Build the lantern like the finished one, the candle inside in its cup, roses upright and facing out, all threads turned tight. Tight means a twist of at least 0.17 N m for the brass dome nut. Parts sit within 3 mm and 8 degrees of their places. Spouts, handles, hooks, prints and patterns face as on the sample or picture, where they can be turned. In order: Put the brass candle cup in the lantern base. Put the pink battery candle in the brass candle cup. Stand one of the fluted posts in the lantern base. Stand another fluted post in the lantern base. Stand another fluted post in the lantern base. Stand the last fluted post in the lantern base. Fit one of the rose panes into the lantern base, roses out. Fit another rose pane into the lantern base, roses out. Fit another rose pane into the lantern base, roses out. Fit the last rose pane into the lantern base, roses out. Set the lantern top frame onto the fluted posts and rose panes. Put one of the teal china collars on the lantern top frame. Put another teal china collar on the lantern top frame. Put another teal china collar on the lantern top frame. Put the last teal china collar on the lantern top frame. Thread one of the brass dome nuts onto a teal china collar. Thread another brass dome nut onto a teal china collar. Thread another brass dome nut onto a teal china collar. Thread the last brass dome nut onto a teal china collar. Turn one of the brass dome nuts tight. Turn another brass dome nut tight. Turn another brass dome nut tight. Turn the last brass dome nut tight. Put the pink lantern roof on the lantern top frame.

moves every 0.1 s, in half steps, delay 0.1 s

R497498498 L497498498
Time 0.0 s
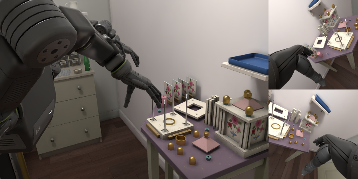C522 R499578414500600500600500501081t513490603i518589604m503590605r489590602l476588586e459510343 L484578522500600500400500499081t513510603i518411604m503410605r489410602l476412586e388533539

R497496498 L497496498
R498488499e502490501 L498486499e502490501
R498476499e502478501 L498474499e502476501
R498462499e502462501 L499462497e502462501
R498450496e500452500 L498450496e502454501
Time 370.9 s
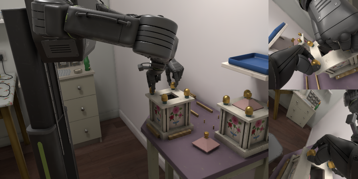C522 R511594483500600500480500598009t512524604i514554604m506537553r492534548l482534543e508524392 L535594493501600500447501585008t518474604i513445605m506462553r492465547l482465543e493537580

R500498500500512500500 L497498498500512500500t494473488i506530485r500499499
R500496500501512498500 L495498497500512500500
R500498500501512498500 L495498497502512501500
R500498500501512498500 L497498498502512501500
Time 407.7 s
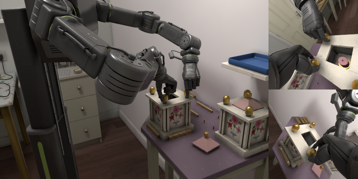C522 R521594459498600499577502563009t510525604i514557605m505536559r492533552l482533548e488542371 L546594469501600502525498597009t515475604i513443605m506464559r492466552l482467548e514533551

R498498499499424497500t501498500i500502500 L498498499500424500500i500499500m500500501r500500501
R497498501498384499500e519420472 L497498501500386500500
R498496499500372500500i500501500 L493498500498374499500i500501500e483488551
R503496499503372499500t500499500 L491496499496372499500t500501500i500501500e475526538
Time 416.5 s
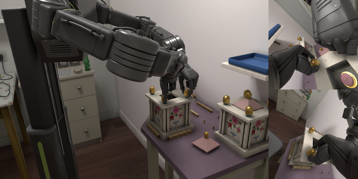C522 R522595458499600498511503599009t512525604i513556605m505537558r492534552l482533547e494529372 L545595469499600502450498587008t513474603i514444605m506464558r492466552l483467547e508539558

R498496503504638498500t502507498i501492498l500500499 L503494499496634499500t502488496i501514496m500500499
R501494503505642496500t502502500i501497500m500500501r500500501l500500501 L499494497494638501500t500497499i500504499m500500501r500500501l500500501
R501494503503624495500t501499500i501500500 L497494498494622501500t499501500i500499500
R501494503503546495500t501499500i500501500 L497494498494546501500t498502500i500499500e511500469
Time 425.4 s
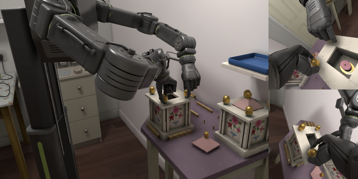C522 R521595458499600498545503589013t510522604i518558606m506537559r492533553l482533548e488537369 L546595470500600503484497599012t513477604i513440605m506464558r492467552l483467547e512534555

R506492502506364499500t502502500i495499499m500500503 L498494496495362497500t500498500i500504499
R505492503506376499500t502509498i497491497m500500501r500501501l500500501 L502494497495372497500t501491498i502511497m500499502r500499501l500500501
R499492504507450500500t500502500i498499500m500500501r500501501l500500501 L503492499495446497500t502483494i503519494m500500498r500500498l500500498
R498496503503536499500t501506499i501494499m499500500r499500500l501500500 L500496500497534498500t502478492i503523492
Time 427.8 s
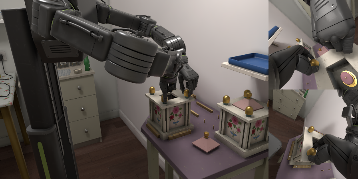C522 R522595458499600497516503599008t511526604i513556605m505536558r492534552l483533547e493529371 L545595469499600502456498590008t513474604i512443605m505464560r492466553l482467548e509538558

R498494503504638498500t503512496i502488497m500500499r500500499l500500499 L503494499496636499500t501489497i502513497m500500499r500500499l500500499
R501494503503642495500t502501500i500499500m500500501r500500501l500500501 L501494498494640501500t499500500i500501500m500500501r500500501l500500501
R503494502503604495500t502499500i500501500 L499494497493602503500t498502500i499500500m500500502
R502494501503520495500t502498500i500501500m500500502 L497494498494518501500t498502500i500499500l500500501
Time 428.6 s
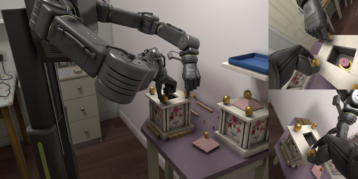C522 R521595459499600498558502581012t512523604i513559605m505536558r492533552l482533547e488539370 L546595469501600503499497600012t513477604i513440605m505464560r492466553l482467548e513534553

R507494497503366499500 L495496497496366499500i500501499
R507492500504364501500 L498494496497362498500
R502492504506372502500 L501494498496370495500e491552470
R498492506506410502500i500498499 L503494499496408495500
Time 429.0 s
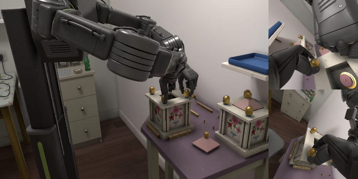C522 R522595458500600497486503599012t512523604i513559605m505536558r492533552l482533547e495529372 L545595469498600502430497572012t513477604i513441605m505464560r492466553l482467548e509539558

L501494498i499501500
R496496502503482499500i500498499 Li500501500
L498498499501494498500i500501500
Lt500498499
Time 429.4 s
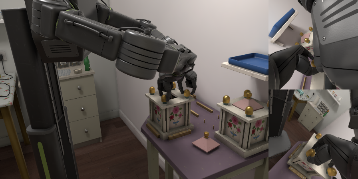C522 R522594459500600500457500590012t512522604i513557604m505536558r492533552l482533547e498530377 L546594469500600500412500548013t513479604i512441605m505464560r492466553l482467548e509543554

Rt499501499i500500501
Rt501500500i500502501m500500504r500500504l500500503 Lt499500500i500499501m500500502r500500502l500500502
R497500501500504500500i500498501 L497500501500502500500t500502501i500502501
R497500501500508500500t501499500i500496500 L497500501500506500500i500503501m500500502
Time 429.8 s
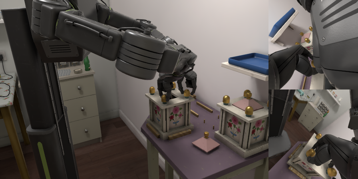C522 R522594459500600500457500590013t512522604i513559605m505536560r492533554l482533549e498530377 L546594469500600501412500547014t513479604i513441605m505464561r492466554l482467549e509543554

R497502501500538500500t501501500i500499500 L497500501500536500500i500505500
R498502499498576499500t501511498i501491498m500500499r500501499l500500499 L497500501500576500500t500493499i500506499
R497500498497608501500t502519494i503483494m500500497r500500497l500500498 L494500501500608500500t501484496i502513496m500500498r500500498l501500498
R496498499500622500500t503522492i504478491e461508458 L496498502499624502500t502478493i504520492m500500497
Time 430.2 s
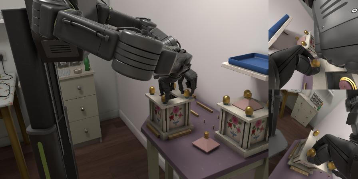C522 R522595458500600499482501598010t512524604i513556605m505536561r492534555l482533549e496530375 L545595469500600502427499568012t513478604i512444606m505464562r492466555l482467550e509541556

R494496501503626499500m500500497r500500497l501500498 L499496502497628501500t501482494r500500497
R493496503504628498500t505521493i502477491m500500497l501500498 L502494501497628501500i503521492m500500497l500500498
R496496502504632498500t504512497i499485496m500500499l500500499 L500494500496630499500t500490497i501514496m500500499l500500499
R499496502503638495500t503502500i500498500m500500501r500500501l500500501 L500494500494636501500t500498500i500502500m500500501r500500501l500500501
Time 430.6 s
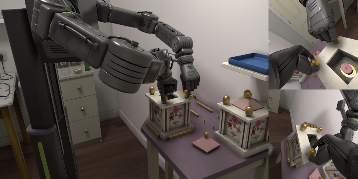C522 R521595458498600498551503586008t509526603i513556605m506536557r492534552l483533547e490533369 L545595469500600503491497600008t515475604i513444605m505464558r492466552l482467547e512533556

R502494501503610495500t501499500i502500500 L498494499493606503500t499501500i501499500
R502496501502528497500t501498500i501501500m500500502l500500501 L497494498494526501500t499502500i501499500e505502482
R499498502501446498500t501498500i501501500m500500501 L496496499497444501500t499503500i501499500
R497498501498394499500 L496498502501392498500i500498500
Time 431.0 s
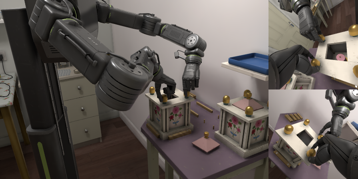C522 R521595459499600500583501555011t510523604i514557605m505536559r492534553l482533548e487545372 L546595469501600501534499594011t514477604i514442606m505464560r492466553l482467549e514535548

R497498501500374500500i501500500 L494498501500374500500e483484556
R501496498503368499500 L494498498497370501500e474522543
R506494499503368499500t502502501i497498500m500500503r499500503l500500502 L495498497496368499500t499498501i499501500m500500503r499500502l500500502
R507492500506366499500i497499500 L499496497495362497500t499498500i500504499m500500502l500500501
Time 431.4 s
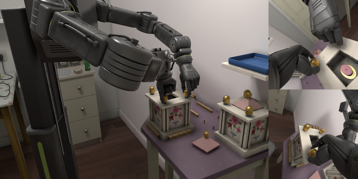C522 R520595458499600497527503596012t510523604i515558606m505536560r492534553l482533548e490532369 L545595469499600503466497594014t514478604i513440606m505464560r492466553l482467549e511533557

R505492503504376501500t502504499i498495498m500501502r500500501 L504492498496372495500t500490497i501512497m500499500r499500500l500500499
R499492504506448502500t502512496i501487496m500500498r500501498l500500499 L501492498496446495500t501482494i502520494m500500497r500500497
R498494503504534501500t502517494i503481494r500500497l501500498e493488488 L500496500497534498500t502478492i503523492l501500498
R494496501501598498500t502520492i504480493m500500497e471492464 L497496501500598500500t503477492i503520493m500500497l501500498
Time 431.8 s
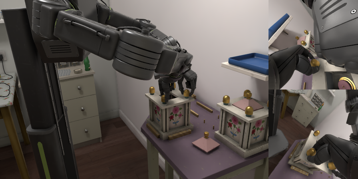C522 R522595458500600499475501597009t513525604i512557605m506536561r492534554l482533549e497529375 L545595469499600501423499563009t513476604i513445605m506463560r491466553l482467548e508543556

R494496501501624498500t502521492i503480493m500500497r500500498l501500498e459518461 L499496502500624500500t502476491m500500497r500500498
R493496503503632499500t503521492i503479492r500500498l500500498 L502496501498632499500t502478491i503521492r500500498l500500498
R495494504504636498500t504518494i502482494m500500498 L503494499496634499500t502482493i502519493m500500498
R498494503505640496500t502508498i501492498m500500501r499500500l501500500 L501494498494638501500t501493498i501508498m500500501r500499500l501500500
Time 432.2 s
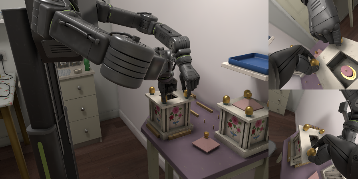C522 R521595458499600497541503591008t509526603i514556605m506536558r492534551l482533547e491531369 L545595469500600503480497598007t513474604i514443605m506464557r492466551l482467546e511534557

R501494503503640495500t502499500i499500500r500500501l500500501 L498494499494636501500t499501500i500501500r500500501l500500501
R503494502503574495500t502498500i500501500 L497494498494570501500t498502500i501499500
R502494501502484497500t502498500i500502500l500500501e500486493 L497494498494482501500t498502500i500499500
R499498502501412498500 L497496501500410500500t499502500i500498500
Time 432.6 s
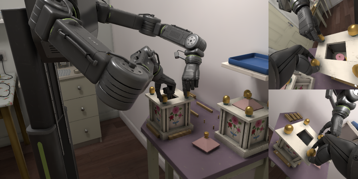C522 R521595459499600500586501552011t510523604i514557605m506536559r492534552l482533547e487545372 L546595469501600501538499592011t514476604i514442605m506464558r492466552l482467547e514536548

R497498501500378500500i501500500 L496498502500378500500
R500496500503370499500i500498500 L494498501498370499500e477502554
R504494498503370499500i500498500 L494496498496370499500i500501500
R507494500504370501500t502499501i499501500m500500504r500500503l500500502 L495496497494368498500t499498501i499505500m500500505r500500504l500500503
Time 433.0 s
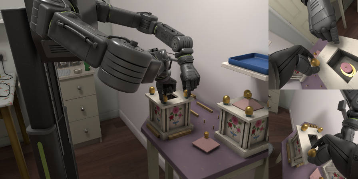C522 R520595458499600497535503594012t511523604i514558605m506536559r492534552l482533548e490533369 L545595470500600503474497596013t513477604i513440605m506464558r492466552l482467547e511534556

R506494502504366501500t503507499i500493498m500500503r500500502 L501494496495362497500
R499492504506408502500t503516495i501484495m500500499r500501499l500501499 Lt499500500i500501500
R497494505504494501500t503521492i503478492r500500497l501500498 L503496499498490496500t501494498i501507498m500499500r500499500
R496496502503570499500i503479493l501500498 L499498502498570499500t502486495i502514495m500500497r500500498l501500498
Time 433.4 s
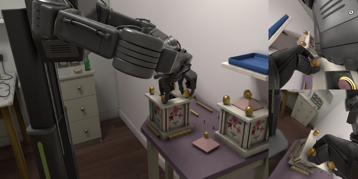C522 R522595458500600499473501596009t513525604i513557605m506536560r492534553l482533548e497529375 L545595469499600501421499562012t512478605i513442606m506464562r492466555l482467550e508542556

R493496503501612498500t502521492m500500497r500500498l501500498e463506459 L498498503500612500500t503478492i503519493
R493494503503626499500r500500498e448550463 L499496502498626499500t501478492i503520493m500500497r500500498
R495494504504630498500m500500497r500500498l500500498 L503494502498630499500i503522492m500500497r500500498l500500498
R498494503504636498500t503514496i502487496m500500499l500500499 L504494501496634499500t500487496i501515496m500500499l500500499
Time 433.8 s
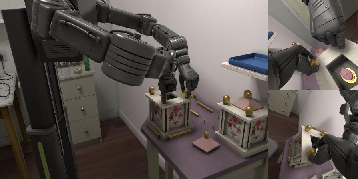C522 R521595458499600498531503595008t510526603i513556604m506536557r492534550l483533546e492530370 L545595469500600503470497595008t513474604i514444605m506463559r492466553l482467548e510536558

R501494503503642495500t503503499i501497499m500500501r500500501l500500501 L503494499494638501500t500497499i501504499m500500501r500500501l500500501
R502494504503618495500t502499500i500501500m500500502 L498492499493616503500t499501500i501499500l500500501
R503494502502536497500t502498500i500501500 L498494499494536501500t499502500i501499500
R501496503501452498500i500502500e505466482 L498496499497452501500t499502500m500500501e492490531
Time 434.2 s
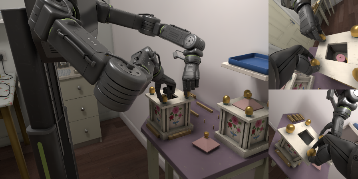C522 R521595459499600500586501552011t510524604i513557605m506536557r492534551l482533546e486545372 L546595469501600501538499592010t514476604i513442605m506463559r492466553l482467548e514536549

R497498501498394499500i500501500 L497498501500394500500
R497498501500372500500i500499500 L494498501500372500500e479488561
R501496498503366499500 L493496500497366501500
R506494499503366499500t502501501i500503501m499500505r500500504l500500504 L494496498496366499500t499499501i499499500m500500503r500500502l500500502e474542521
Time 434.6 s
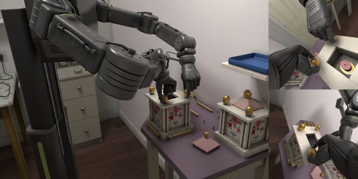C522 R520595459499600498545503589012t511523604i513558605m506536558r492534551l482533546e488537369 L546595469500600503484497599012t514477604i513441605m506463560r492466553l482467548e512534555

R507494500506364499500t501502500i500498500 L498496496495362497500t500497500i500504500
R503492502506376502500t502511497i502488497m500501501r500500502l500500501 L501494498496372495500t500488497i501513497m499500500r500500499l501500500
R499492504506448502500t502520493i503478493m500500497r500500498l500500498 L503494499496446495500t502480493i503522493m500500497l501500498e494524491
R496496502503534499500t502521492i503477492 L500496500498532496500t503478491i503522492r500500497
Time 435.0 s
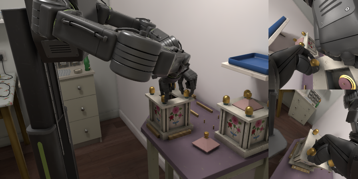C522 R522595458500600498475502597009t513525604i513558605m505537561r492534554l482533549e496530374 L545595469498600501423498563009t513475604i513443605m505463561r492466554l482467549e508542557

R494496501501598498500t502521492m500500497r500500498l501500498e468498462 L499496502498598499500t502480493i502517494m500500497l500500498
R493496503501624498500m500500497r500500498l501501498e456524462 L499496502500626500500t502477491i502520493m500500497r500500498l500500498
R495494504503632499500t503521492r500500498 L502494501497632501500r500500498
R498494503504636498500t503518494i503482495m500500498 L503494499496634499500t502483494i503519494m500500498
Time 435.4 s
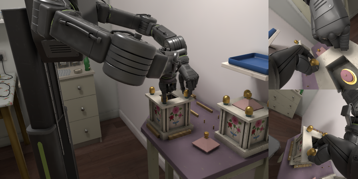C522 R521595458499600497524503597008t511526603i512556605m505536557r492534551l483534546e492530370 L545595469499600503463497593007t513473604i513443605m505463557r492466551l482467546e510536558

R501494503505640496500t502508498i501493498m500500501r499500500 L501494498494638501500t500493498i502508498m500500501r500499500
R501494503503638495500t501499500i500500499r500500501l500499501 L499494497494636501500t498501500i501500500r500500501l500500501
R501494503503572495500t502499500i500501500 L498494496494570501500t498501500i500499500
R501494503502484497500t502498500i500502500 L497494498494482501500t498502500i500499500
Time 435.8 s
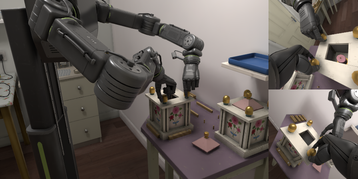C522 R521595459498600499584502554010t510524604i513557604m505536557r492533551l482534546e487543371 L546595469501600502536498593010t514475604i513442605m505463557r492466551l482467546e514535550

R499498502498412499500e511438472 L497496501498410499500t499501500i500498500e487482556
R497498501500378500500i499500500 L496498502500378500500i500499500
R498498499500366500500i500499500 L493496500498368499500i500501500e479498551
R504496498503366499500 L494496498496366499500
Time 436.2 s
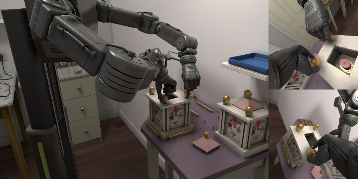C522 R521595459499600498552503585012t512523604i512559605m505536557r492533552l482533547e488538369 L546595470501600503492497600012t513476604i513440605m505463558r492467552l482467547e512534554

R507494500504366501500 L495496497494362498500
R506494502504362501500 L501494498495360497500
R501492506506386502500 L504494498496384495500e494544472
R497492505506428502500i500498500 L503494499496426495500i500502499
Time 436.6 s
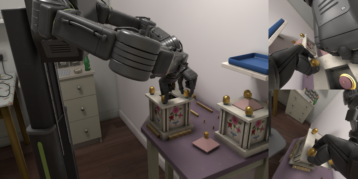C522 R522595458500600497478503598012t512523604i512559605m505536557r492533552l482533547e495529373 L545595469499600502425498566012t513477604i513441605m505463558r492467552l482467547e509540557

hold
Lt500499499
Li500499500
R497500501500500500500 Lt500498499
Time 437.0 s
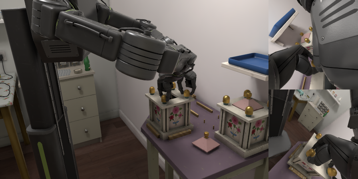C522 R522594459500600500457500590012t512522604i513558605m505536557r492533552l482533547e498530377 L545594469500600500412500547012t513478604i513442604m505463558r492467552l482467547e508543554

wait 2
Rt501500500i500501500m500500502r500500502l500500502 Lt500501500i500497501m500500503r500500502l500500502
R497498501500504500500t501499500i500498500m500500505r499500504l500500503 L498498499500504500500t499502501i499502501m500500505r500500504l500500503
R498498499500514500500t501507499i501492499m500500504r499500503l500500502 L498498499500512500500
R497500498500548500500t502517495i502483495m500501500r500501499l500500499 L498500499502548501500t500502501i500505500
R497500498498586499500t503523493i504479492m500500497r500500497 L497500501502586501500t500496499i500504499
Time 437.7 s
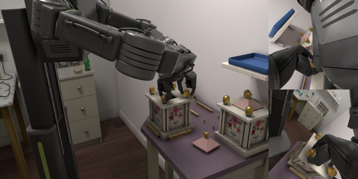C522 R522594459500600500460500591011t512522604i513556605m505536561r492533555l482533549e498530377 L545594469500600500413500549014t512479604i513442606m505464562r492467555l482467549e509543554

R496500499498612499500t503520493l501500498 L496500499502614501500t501487497i501511497m500500498r499499498l500500499
R496500499501624498500t503520493i503478491m500500497r500500498l501501498e457520460 L497498501499624502500t502479494i503519493m500500497r500500497l500500498
R494498501503628499500t505520493r500500498 L502496501497628501500t502478493i504524491l501500498
R494498501504630498500t506519493m500500498 L503494499496628499500t501481493i504523491m500500498r500500498
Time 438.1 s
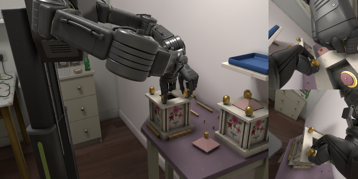C522 R522595458500600497504503600008t510526603i517555605m505536558r492533552l482533547e493529370 L545595469499600503445497583009t513475604i512444605m506463561r492466554l482467549e510535558

R499498502504636498500t503509497i501489497m500499500 L501494498496632499500t500491497i502511497m500500499r500499500
R500498500503640495500t500499500i501499500m500500501r500500501l500499501 L498494499494636501500t498501500i500499500m500500501r500500501l499500501
R500496500503588495500i501500500 L497494498493586503500t497502500i500499500
R500498500502500497500t500498500i501501500 L497494498496498502500t497503500i500499500e500496500
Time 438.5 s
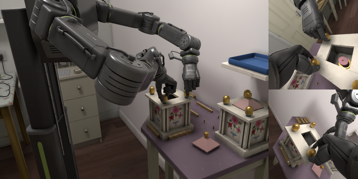C522 R521595459498600499577502563009t509525603i514556605m505536557r492534551l482534546e487542371 L546595469501600503525497597009t517474604i512443605m506463559r492466553l482467548e514534550

R497500501501424498500t501499500 L496498499500422500500i500498500e491476547
R497500501500384500500i501500500 L496498502500384500500t498501500
R497496501502372501500i501500500 L493498500498374499500e479496553
R503494499503370499500i501500500 L492496497496372499500t499502500m500500501r500500501l501500501e470538538
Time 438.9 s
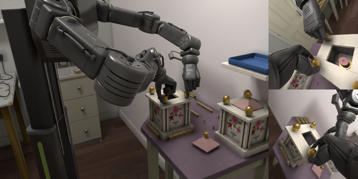C522 R521595459499600498563502577012t509523603i515558605m505536557r492534552l482533547e487539369 L546595469501600503505497600013t514477604i512441605m506463560r492466554l481467548e513532553

R506494499503368499500t503502501i497502500m500500505r500500504l500500503 L495496497496366499500t499497501i500505500m500500502r500500502l501500502e468566515
R506492502506364499500t503503500i497497499r500500503 L499494497495360497500
R502492504507394500500t504511497i499489497m500500501r500501501l500500501 L504494498496388495500t500499500i501502500
R499492504506474502500t503518494i502480494m500500497r500500498l500500498 L503494499496472495500t500497499i501506499l500500499
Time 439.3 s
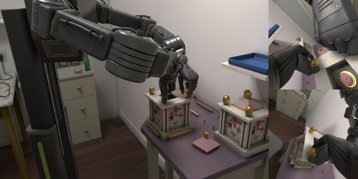C522 R521595458500600497493503600011t512524604i514560605m505536561r492533554l482533549e495529372 L545595469498600502436497577011t513476605i512442606m506464562r492466555l482467550e509540557

R499496502503558499500t502519493i503479493m500500497l501500498 L500498500499556497500t501492497i502510497m500500497r500500498l500500498
R494496501500610500500t501521492m500500497r500500498l501500498e464502460 L498498503500610500500t502486496i502513496
R493496503501628498500i502480493m500500497r500500498l501501498 L498498503500628500500t502481493i503518493r500500497l501500498
R495496504503632499500r500500498l500500498 L502496501497632501500t500481493i503521492m500500497l501500498
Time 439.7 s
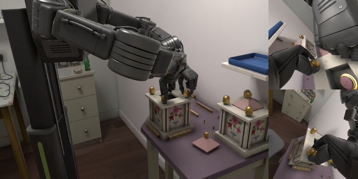C522 R521595458500600498502502600007t512527603i515556605m505536558r492533552l483533547e494529371 L545595469499600502443498582009t514475604i513444605m506463560r492466554l482467549e509539558

R498494503504636498500t504514495i500485495 L503496499496634499500t499488496i502516495m500500498l500500499
R501494503503642495500t503504499i499496499m500500501r500500501l500500501 L501494498494640501500t498497499i501505499m500500501r500500501l500500501
R503494502503632495500t503499500i500501500 L498494499493630503500t497501500i501499500
R504494501503580495500t503498500i501501500 L495494497493580503500t496502500i501499500l500500501
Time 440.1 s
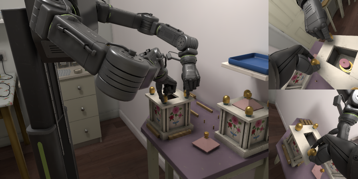C522 R521595458498600498570503571007t508527603i515557605m505536556r492533551l482533546e488540370 L546595469501600503514497599008t518474604i512443605m506463558r492467552l482467547e513535552

R502494501502522497500t503499500i501501500m500500501 L497494498496520502500t496502500i500499500e507498483
R499496502499480497500i500501500 L496496499499478502500t499501500
R496498502498460499500i499500500 L497498501500460500500t499501500
R497498501500454500500i499498500 L497498501500454500500
